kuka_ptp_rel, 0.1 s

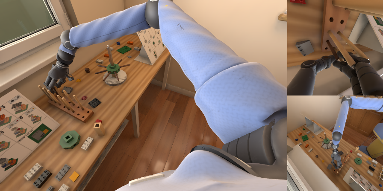R joints 96 13 -109 84 -34 15 35, 847 258 121, 4 62 -78, -70 57 42, 0, tips 0 -10 175, 15 14 178, -15 3 175. Torso joints 587. Base. Camera 129 -34 688, 59 -26 -76, -40 -91 0

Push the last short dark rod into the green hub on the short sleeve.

PTP_REL {A1 0.48, A2 0.16, A3 0.40, A4 0.26, A5 -0.47, A6 0.22, A7 0.26}
